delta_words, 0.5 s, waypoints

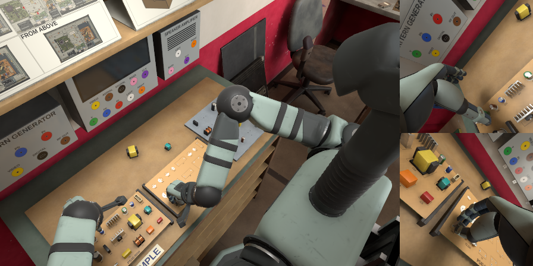R -54 848 395, -2 100 1, -73 -2 68, 7, tips 12 28 104, 20 47 105, 6 47 105, -9 36 47. L -289 748 300, 0 100 0, 75 0 -66, 81, tips 13 10 103, 18 -89 104, 3 -89 105, -11 -90 102. Base. Camera 904, 2 78 63, 100 -3 0

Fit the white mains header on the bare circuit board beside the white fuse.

R left 1 down 4 away 1 tipaway 0 close 7t501511497i498494498m499495498r500500500 L right 0 tipaway 0 B500500500
